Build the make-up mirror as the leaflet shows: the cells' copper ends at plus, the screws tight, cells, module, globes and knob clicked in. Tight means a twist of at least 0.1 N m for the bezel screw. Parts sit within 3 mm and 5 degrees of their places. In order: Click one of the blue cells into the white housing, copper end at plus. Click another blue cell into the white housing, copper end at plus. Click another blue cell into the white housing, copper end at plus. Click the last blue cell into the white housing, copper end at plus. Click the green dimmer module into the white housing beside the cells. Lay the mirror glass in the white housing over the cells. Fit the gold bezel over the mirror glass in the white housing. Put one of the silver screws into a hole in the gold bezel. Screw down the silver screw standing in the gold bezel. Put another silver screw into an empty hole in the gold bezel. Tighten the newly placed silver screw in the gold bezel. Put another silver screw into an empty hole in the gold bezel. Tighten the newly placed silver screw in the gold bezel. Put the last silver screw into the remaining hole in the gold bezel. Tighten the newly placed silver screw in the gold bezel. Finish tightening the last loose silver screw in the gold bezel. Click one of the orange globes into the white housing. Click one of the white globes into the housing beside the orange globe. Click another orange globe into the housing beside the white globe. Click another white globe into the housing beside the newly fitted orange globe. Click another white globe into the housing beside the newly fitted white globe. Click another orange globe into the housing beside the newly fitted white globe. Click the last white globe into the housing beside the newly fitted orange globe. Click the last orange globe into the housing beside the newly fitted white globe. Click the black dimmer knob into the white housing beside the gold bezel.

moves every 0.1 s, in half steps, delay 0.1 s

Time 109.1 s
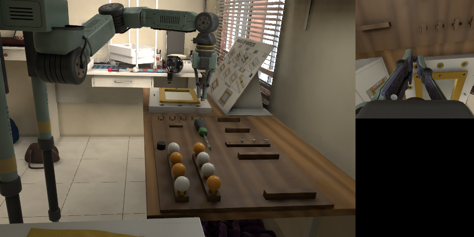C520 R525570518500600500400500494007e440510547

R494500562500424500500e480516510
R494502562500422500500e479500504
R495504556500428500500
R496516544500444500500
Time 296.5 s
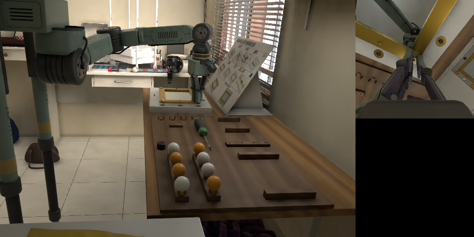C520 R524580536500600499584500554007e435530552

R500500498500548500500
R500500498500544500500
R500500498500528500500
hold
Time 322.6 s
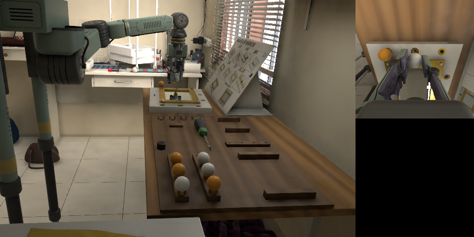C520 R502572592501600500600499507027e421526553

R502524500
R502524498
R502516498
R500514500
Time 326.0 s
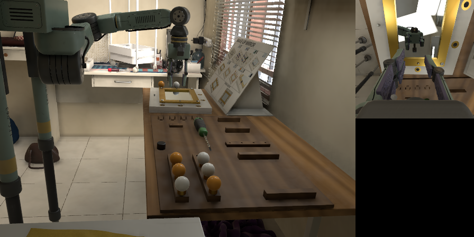C520 R502567541500600501600500509040e414520551

R502500386
R501500388498498500500
R500500386
R500500386
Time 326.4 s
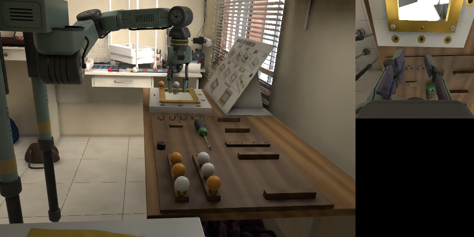C520 R502567517500600501600500509040e419516551

R502502386
R502502386
R501500388498498500500
R501498388e581488479
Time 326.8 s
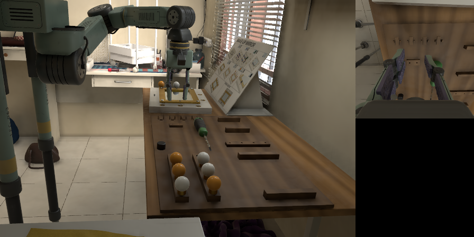C520 R502567493500600501600500510040e432511548

R502500386e594504477
R501502388e596502470
R501500390e601508461
R501500390e601506450
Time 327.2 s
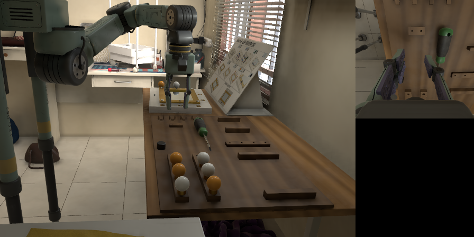C520 R503567468500600501599500511040e451509542

R502500386498498500500e599496440
R502500386e601506432
R502500386e596506423
R501500388e586500415
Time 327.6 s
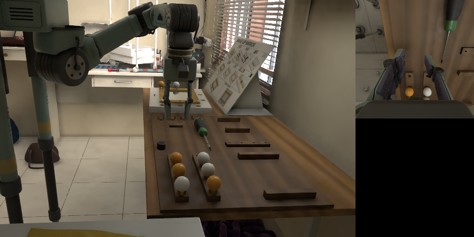C520 R503566444500600501599500512040e474509529

R501498390e583512410
R501500390498498500500e575514407
R502504394
R501516421
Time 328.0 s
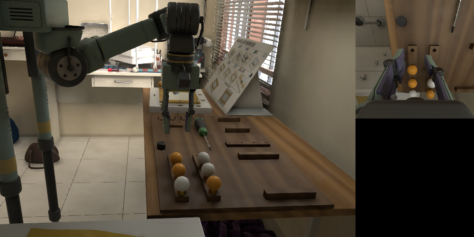C520 R503567420500600501599500512040e492511509

R499528453
R500522480
hold
hold
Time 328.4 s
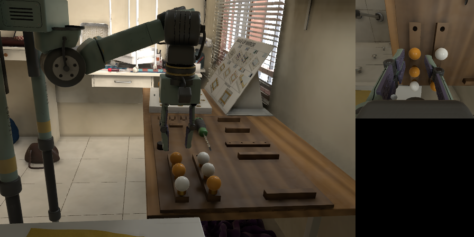C520 R503571408500600501599500513040e498511498

hold
R502522500
R502544500
R500544500
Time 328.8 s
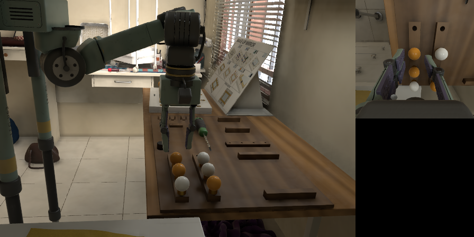C520 R503573408500600500599500513040e498512498

R498532500
R500516500
hold
hold
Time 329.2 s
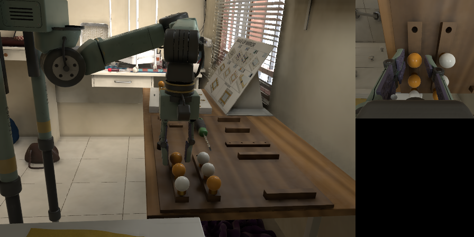C520 R503580408500600500599500512040e499515498

R500500500500500500460
hold
hold
hold
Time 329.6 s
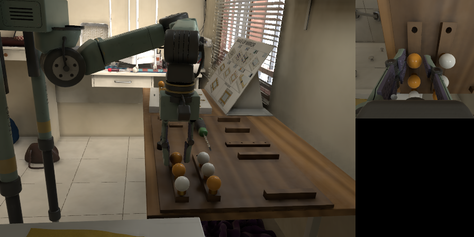C520 R503580408500600500599500512032e499515498

hold
hold
hold
hold
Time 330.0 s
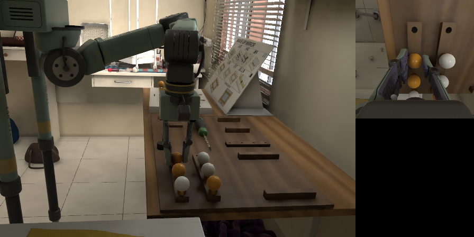C520 R503580408500600500599500512027e499515498

hold
hold
R500466500
R501434504
R503428527
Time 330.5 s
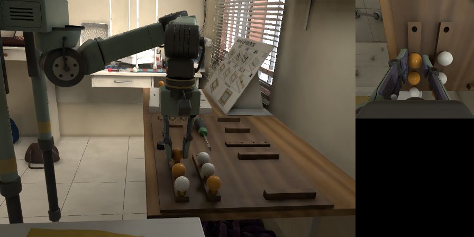C520 R503575408500600500599500513027e499514498

R503442556
R506466585
R509488602
R510500608500502502500
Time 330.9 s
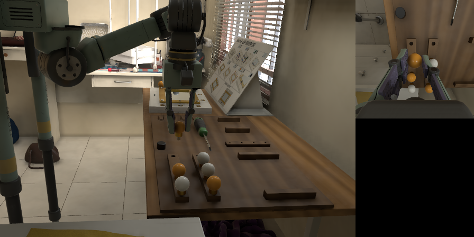C520 R504564422501600499599499513027e492510508

R510502608
R509500610
R511500612
R511502610
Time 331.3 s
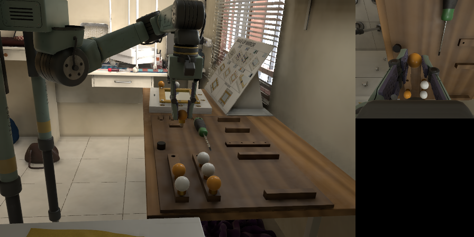C520 R506564445500600499599500511027e478515528

R510502608502502500500e422512556
R510500608e413496550
R510500608e419502541
R510500608e426514537
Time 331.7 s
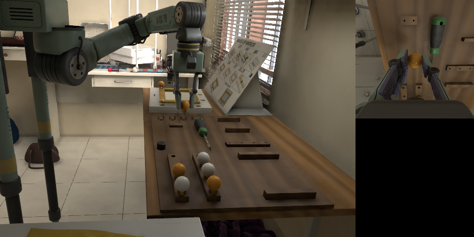C520 R508564469500600499599500511027e460519542

R509502610e419494529
R510500608e425486520
R510500606502502498500
R510500608e444510516
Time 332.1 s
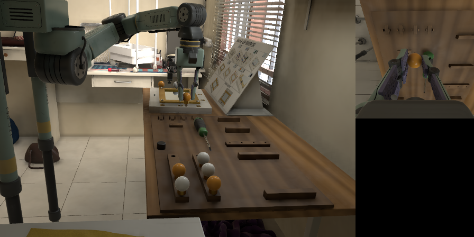C520 R510565493500600499599500510027e443519548

R510500608e446488508
R509500610502500500500e453482503
R510500608
R511500610
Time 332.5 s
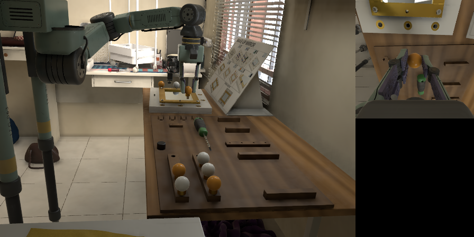C520 R512565516500600499600500509027e431519551

R512500606
R510500608502502500500
R510502606
R510502608
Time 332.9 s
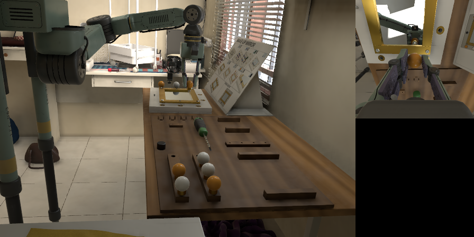C520 R515565540500600499600500508027e427521552

R510500606
R512500606
R512500608502502498500
R512500606
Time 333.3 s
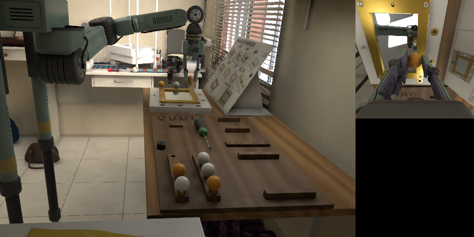C520 R517565564500600499600501508027e429522552

R512500606
R512504606
R512510598
R510528565
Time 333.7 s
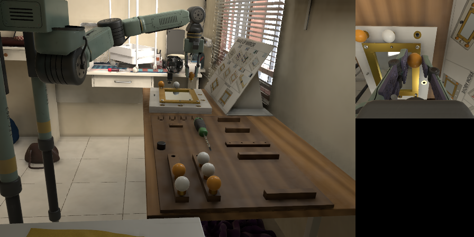C520 R518565587500600498600500507027e437523551

R506542530
R505532507
R502512500
hold
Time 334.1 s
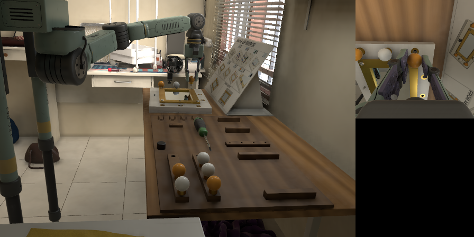C520 R519572594500600500600500508027e441526550

R502500498
hold
hold
R502500498
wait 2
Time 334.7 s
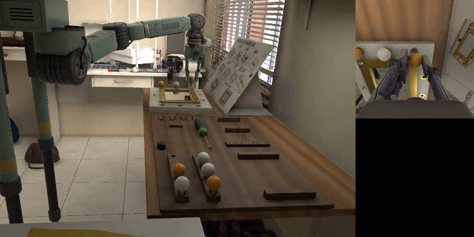C520 R520572593500600500600500507027e441526550

hold
R500512500
R500522500500502500500
R500522500
R500516500
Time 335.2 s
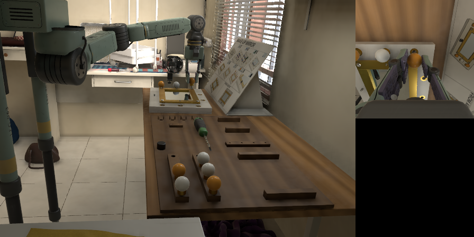C520 R520574593500600500600500507027e441527551

R498514502
R500518502
R500528502
R500538502
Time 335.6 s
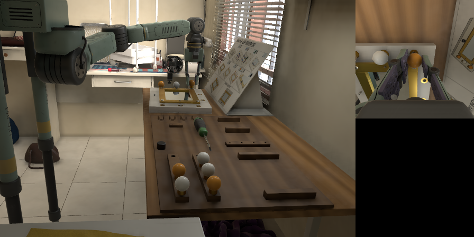C520 R520576593501600500600499507027e441528551

R500548502
R500556502
R502556498
R509546496
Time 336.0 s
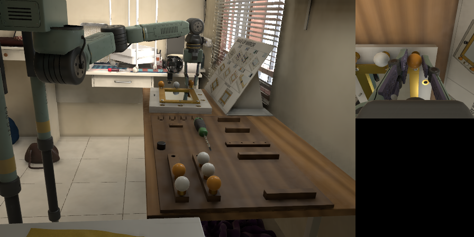C520 R518577594500600501600499507027e440529551

R511542494
hold
hold
R509530494
R507520495
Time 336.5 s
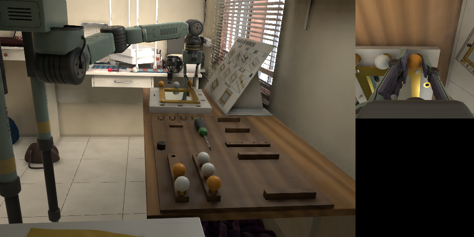C520 R518578594500600501600500507027e440530551

R505510497
R502500498
R502498498
hold
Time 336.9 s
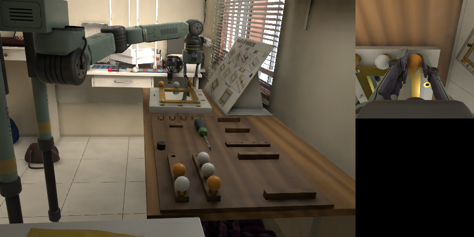C520 R518578594500600500600500507027e439529551

hold
hold
hold
hold
R498502502
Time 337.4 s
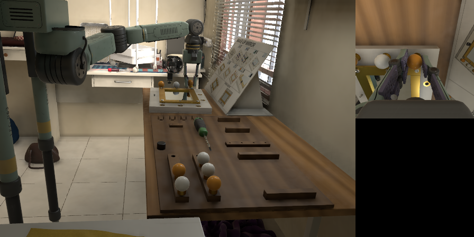C520 R518578594500600500600500507026e439529551

hold
R498502502
hold
R500500500
hold
R500492500
